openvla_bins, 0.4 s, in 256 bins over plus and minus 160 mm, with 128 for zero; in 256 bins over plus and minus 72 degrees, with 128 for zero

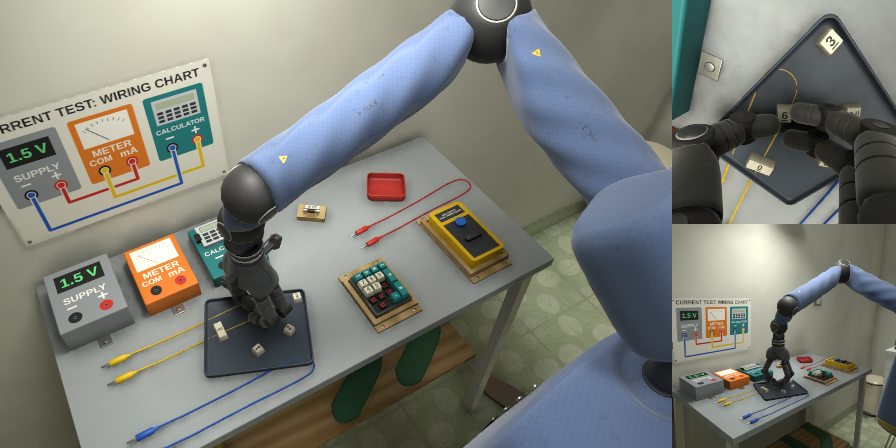R -155 171 1111, -2 67 74, 79 47 -41, 5, tips 0 -15 159, 15 15 161, -15 9 159. Camera 954, 1 -68 -74

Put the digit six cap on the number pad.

169 104 115 128 113 111 0 128 128 128 128 128 128 128 128 128
